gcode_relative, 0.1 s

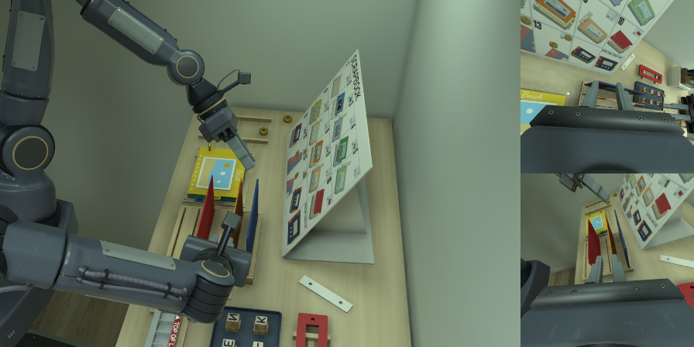R 515 125 162, -21 84 -50, 97 12 -21, 15. L 494 342 174, 65 -19 -74, 26 -86 45, 32. Base. Camera 784 -551 966, -21 72 -66, 95 30 2

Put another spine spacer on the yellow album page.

T1 G91 G1 X1.5 Y2.5 Z-3.6 A-0.2 B-3.7 C1.1 S15.4
T2 G91 G1 X16.4 Y-11.9 Z-0.9 A2.5 B1.1 C-3.1 S31.8
